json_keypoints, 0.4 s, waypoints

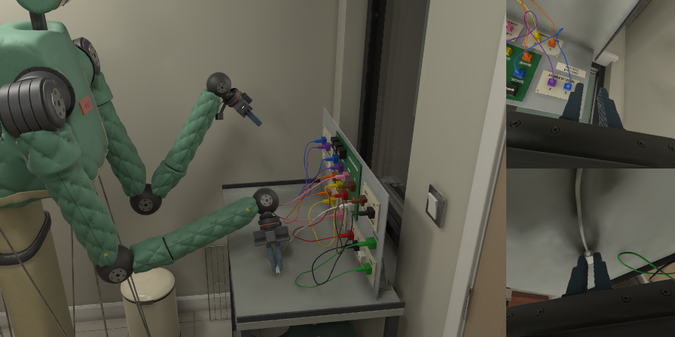R 688 -171 22, 10 -56 -82, 98 -10 19, 11. L 682 303 336, 65 14 -74, -21 98 0, 24. Base. Camera 501 -1434 983, 8 90 -44, 99 -10 -2
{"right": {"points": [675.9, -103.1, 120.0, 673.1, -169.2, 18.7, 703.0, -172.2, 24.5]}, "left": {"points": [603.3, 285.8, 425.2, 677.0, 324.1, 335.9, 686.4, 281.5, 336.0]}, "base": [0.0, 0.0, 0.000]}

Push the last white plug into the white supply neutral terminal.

{"right": {"points": [661.1, -145.6, 145.7, 681.6, -208.4, 44.9, 700.9, -202.0, 46.9]}, "left": {"points": [603.2, 285.5, 425.3, 676.9, 323.9, 336.0, 686.3, 281.3, 336.1]}, "base": [0.1, 0.0, 0.000]}
